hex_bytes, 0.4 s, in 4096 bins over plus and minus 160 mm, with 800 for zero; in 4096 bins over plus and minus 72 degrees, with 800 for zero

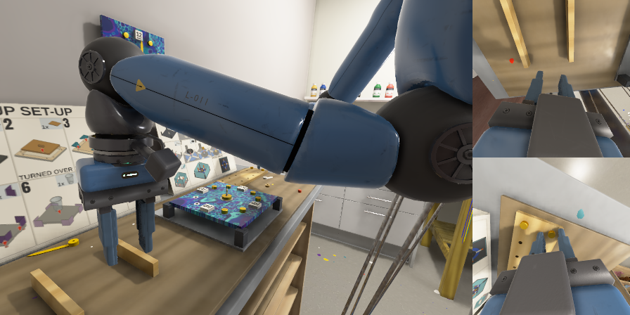R 134 242 983, 0 100 0, 100 0 3, 28. L -138 188 271, 0 100 0, 76 0 65, 34. Base. Camera 1136, 1 21 98, 100 -5 0

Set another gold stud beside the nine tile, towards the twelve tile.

7FE800849800800800B30800800800800800800A49800800800
